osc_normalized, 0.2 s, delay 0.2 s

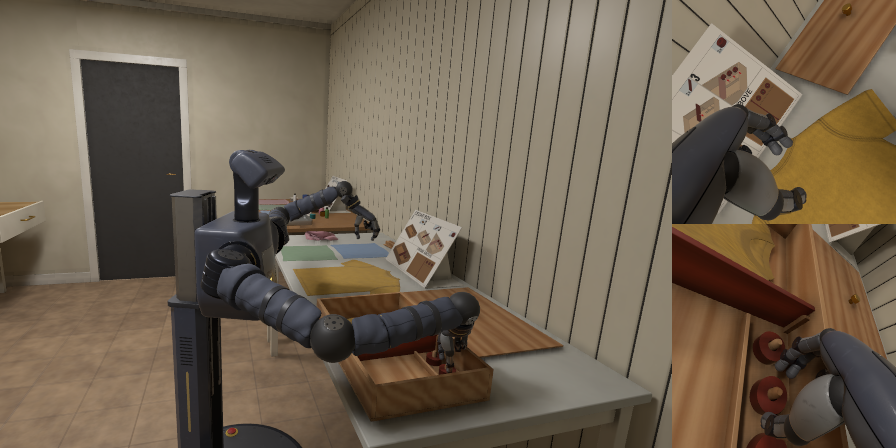R 637 -155 47, 8 0 -100, 1 100 0, 47, tips 15 15 125, 24 77 125, 6 78 125, -10 40 65, -21 39 59. L 399 537 203, 0 0 -100, -100 6 0, 45, tips 15 -17 125, 23 -77 126, 7 -77 125, -10 -40 66, -21 -39 60. Base. Camera 414 -1128 605, -8 97 -21, 99 9 4

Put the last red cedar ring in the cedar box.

[-0.003, -0.005, 0.118, 0.000, 0.000, 0.000, 0.03, 0.000, 0.000, 0.000, 0.000, 0.000, 0.000, 0.000, 0.000, 0.000, 0.000, 0.000, 0.000, 0.000, 0.000, 0.000, 0.000, 0.000, 0.000, 0.000, 0.000, 0.000, 0.04, 0.000, 0.000, 0.000, 0.000, 0.000, 0.000, 0.000, 0.000, 0.000, 0.000, 0.000, 0.000, 0.000, 0.000, 0.000, 0.000, 0.000, 0.000]
